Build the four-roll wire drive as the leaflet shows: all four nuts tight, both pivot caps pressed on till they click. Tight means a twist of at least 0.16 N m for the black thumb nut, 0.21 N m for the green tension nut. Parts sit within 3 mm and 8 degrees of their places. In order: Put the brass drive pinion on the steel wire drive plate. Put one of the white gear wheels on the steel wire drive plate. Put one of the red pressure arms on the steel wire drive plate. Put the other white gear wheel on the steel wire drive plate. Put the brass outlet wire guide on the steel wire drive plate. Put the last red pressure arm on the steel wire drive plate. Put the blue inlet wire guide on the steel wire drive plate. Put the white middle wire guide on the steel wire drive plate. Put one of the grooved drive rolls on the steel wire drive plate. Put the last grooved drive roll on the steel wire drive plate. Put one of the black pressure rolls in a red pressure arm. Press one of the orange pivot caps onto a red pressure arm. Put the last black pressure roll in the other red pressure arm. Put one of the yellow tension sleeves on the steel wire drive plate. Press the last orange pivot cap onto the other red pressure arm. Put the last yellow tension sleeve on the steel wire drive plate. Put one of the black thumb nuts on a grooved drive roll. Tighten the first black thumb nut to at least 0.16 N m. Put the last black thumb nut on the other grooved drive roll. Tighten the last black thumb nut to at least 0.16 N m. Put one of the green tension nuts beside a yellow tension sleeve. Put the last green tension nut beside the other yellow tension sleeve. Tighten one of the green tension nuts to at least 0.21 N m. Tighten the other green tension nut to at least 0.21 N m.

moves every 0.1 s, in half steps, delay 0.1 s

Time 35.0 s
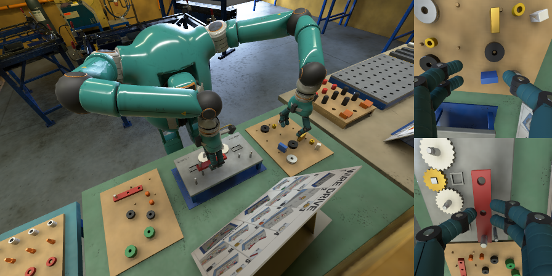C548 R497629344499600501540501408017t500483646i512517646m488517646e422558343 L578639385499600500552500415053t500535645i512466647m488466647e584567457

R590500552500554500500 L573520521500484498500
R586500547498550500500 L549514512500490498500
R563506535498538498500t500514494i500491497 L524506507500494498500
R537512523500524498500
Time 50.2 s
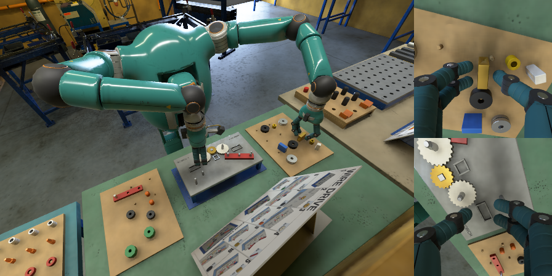C548 R482629347500600499511499401028t500477645i512522646m488522647e410553342 L592654390500600499561499421026t500522645i512479647m488479647e585573460

R397504472502488500500e398500504
R397508472502486502500
R397514472500486502500
R399520474500488502500
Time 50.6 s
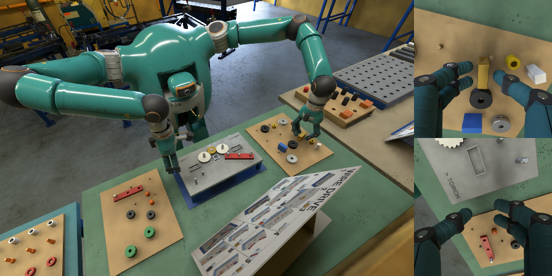C548 R460630340501600500521500402028t500477645i512522646m488522647e387553343 L592654390500600499561499421026t500522645i512479647m488479647e585573460

R401528474500488500500
R403534474502488500500
R403536474502488500500
R405536476500488502500e431508535
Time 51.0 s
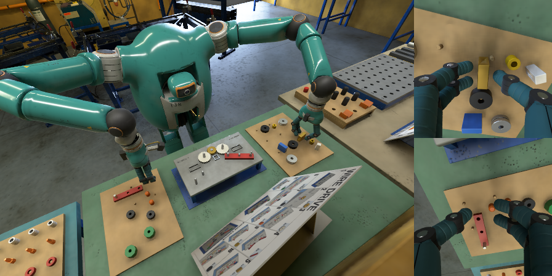C548 R438636335501600500530500405028t500477645i512522646m488522647e367556348 L592654390500600499561499421026t500522645i512479647m488479647e585573460

R405536476500488502500e439506536
R411534476500488500500
R427526481500492500500
R451518488500494500500
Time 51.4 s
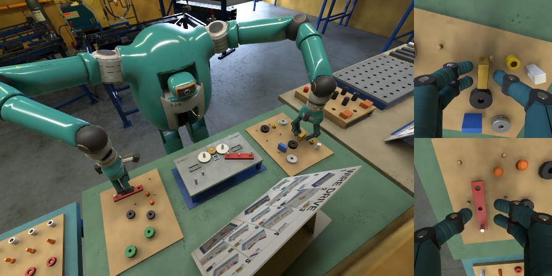C548 R417643330500600500539500408028t500477645i512522646m488522647e353558356 L592654390500600499561499421026t500522645i512479647m488479647e585573460

R476510493
hold
hold
hold
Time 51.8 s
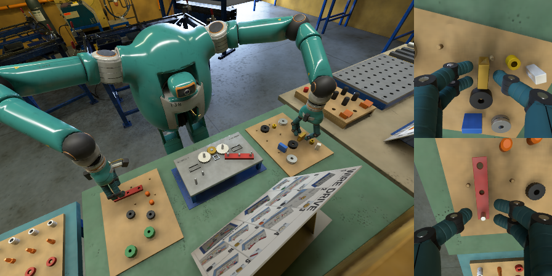C548 R411646328500600500541500409028t500477645i512522646m488522647e349559359 L592654390500600499561499421026t500522645i512479647m488479647e585573460

R500518502t500497500i500503500m500503500 Lt500495500i500505500m500505500
R500536502498498500500
R498544502 Lt500495500i500506500m500505500
R498544502 Lt500495500i500506500m500505500
